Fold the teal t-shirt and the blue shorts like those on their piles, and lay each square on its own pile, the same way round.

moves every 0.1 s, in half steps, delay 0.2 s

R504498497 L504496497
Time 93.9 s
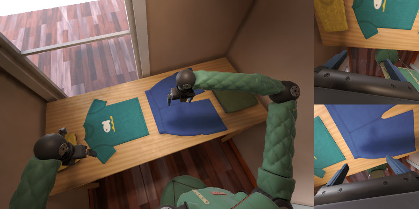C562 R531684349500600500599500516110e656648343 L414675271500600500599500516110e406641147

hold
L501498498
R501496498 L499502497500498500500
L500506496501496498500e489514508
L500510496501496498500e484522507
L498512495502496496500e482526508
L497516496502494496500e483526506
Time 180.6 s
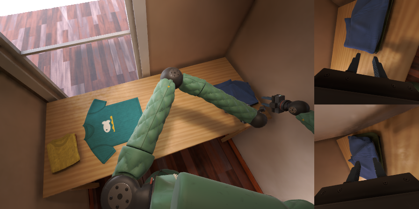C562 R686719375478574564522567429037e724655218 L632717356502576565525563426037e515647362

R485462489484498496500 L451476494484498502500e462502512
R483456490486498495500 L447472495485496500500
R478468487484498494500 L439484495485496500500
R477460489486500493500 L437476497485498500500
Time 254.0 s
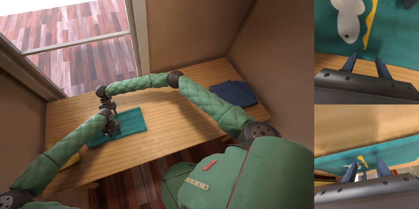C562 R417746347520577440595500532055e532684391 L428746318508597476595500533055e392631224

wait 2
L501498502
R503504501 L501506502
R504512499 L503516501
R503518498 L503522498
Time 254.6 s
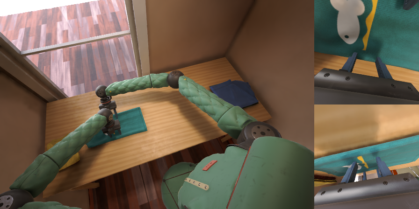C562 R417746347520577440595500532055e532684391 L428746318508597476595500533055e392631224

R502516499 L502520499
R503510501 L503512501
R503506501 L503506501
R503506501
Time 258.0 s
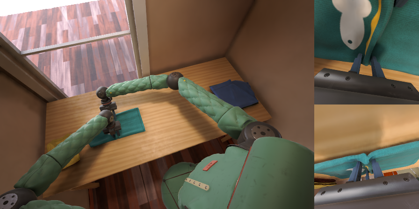C562 R417750347521577440595500532028e531686390 L428751318508597476595500532028e392634225

hold
hold
R504502499500500500495 L504502499498500501494
hold
R504504499
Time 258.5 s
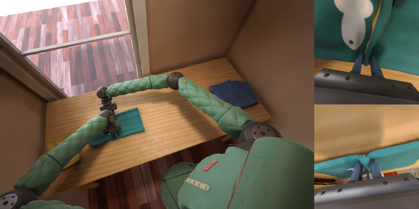C562 R417750347520577440595500532023e532686390 L428751318508597476595500532023e392634225

hold
R504504499500500500494 L502502499500500500495
hold
hold
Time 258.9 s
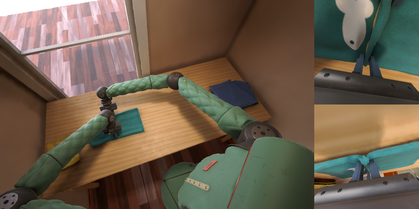C562 R417750347520577440595500532019e532686390 L428751318508597475595501532018e392634226

hold
R504502499500500500493 L503502498500500500493
R504502499501500502493 L503502498500500500493
R502504499
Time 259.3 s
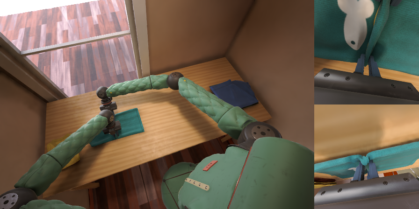C562 R418750347520577440595501532007e532686390 L428750318508597476595500532007e392634226

hold
R504504499502500499500
R504502499
hold
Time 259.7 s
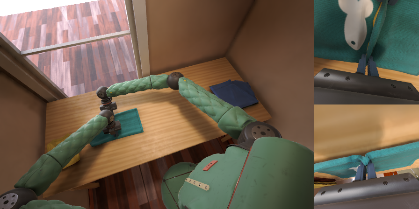C562 R417750347520577440595501532007e532686390 L428750318508597476595500532007e392634225

R504504499
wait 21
L503504498
hold
L502502499
hold
hold
L503502498
hold
hold
hold
hold
hold
hold
hold
R503502501
hold
R504504499
hold
L503504498
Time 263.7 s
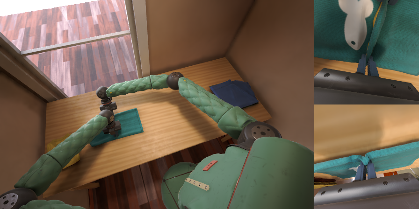C562 R417750347520577440595500532007e532686390 L428750318508597476595500532007e392635225

hold
L503502498
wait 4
R504502499
hold
hold
hold
R504498499 L503498498
R504490499 L503490498
R503482501 L502482499
R503472501 L502472499
R504464499 L503464498
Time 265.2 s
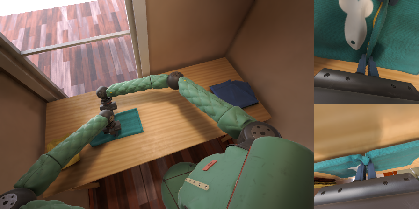C562 R418749347520577440595500532006e532686391 L428750318508597476595500532007e392634225

R504458499 L504458499
R502452499 L504454499
R502448499 L503450501e503482501
R502448499 L503448501e504480502
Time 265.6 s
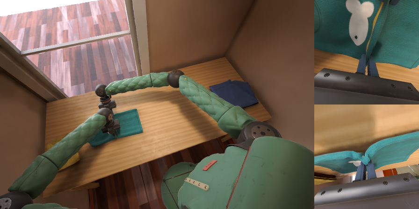C562 R418742347520578440595500532006e533683392 L428743318508597476595500533007e392631223

R503448501 L503446501e503482501
R503446501 L503448501e502486499
R503446501 L502448499e503486501
R504450499 L503450498499500498500e503488501
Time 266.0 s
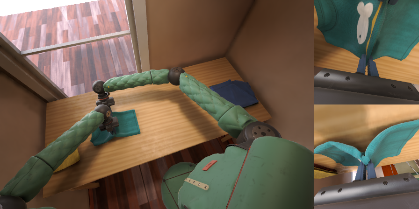C562 R418731347520578440595500532006e533678393 L428732318508597476595500532007e393626221

R503450501 L503448501
R503450501 L503450501
R503452501 L503454501
R503454501 L503452501
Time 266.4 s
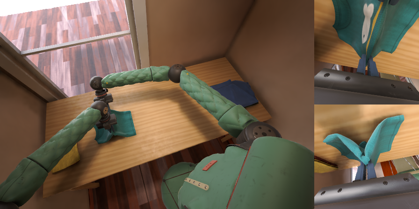C562 R418721347520578440595500532006e533673395 L428722318509597475595500532007e393620218

R502454499 L503454501e504484502
R502454499 L502456499
R503454501500502500500 L500454500500502500500
R503454501500504500500 L497454499500504500500
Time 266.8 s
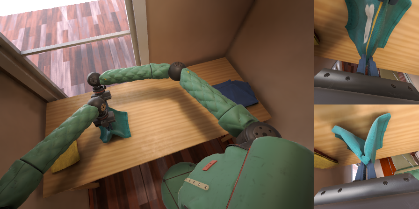C562 R417712347520578440595500532006e533669396 L428713318509597476595500532007e394616216

R501456502500506500500 L494456499500506500500
R500456500500508500500e491478497 L492456498500508500500
R500456500500508500500e491478497 L489456498498508501500
R500456500500510500500e491484497 L488458496498510501500
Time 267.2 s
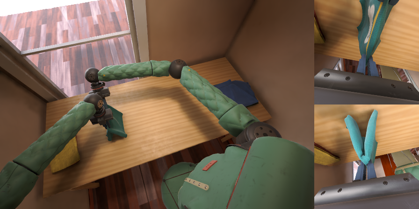C562 R417703348518578440596500529006e533665396 L426704318508597475596499529007e394613213

R498460501500510500500e491494494 L489462498500512500500e503490505
R498464501500510500500 L489464498500510500500
R499470498500510500500 L490468500500508500500
R500476500500508500500 L492476498500508500500
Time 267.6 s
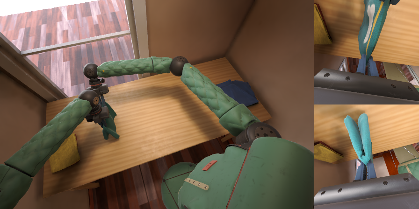C562 R416695348514578439597500523006e535660398 L423696317506597475598500522007e395609211

R501478502500506500500 L493478500500508500500
R501482502500506500500 L496482498
R503486501 L499486498500504500500
hold
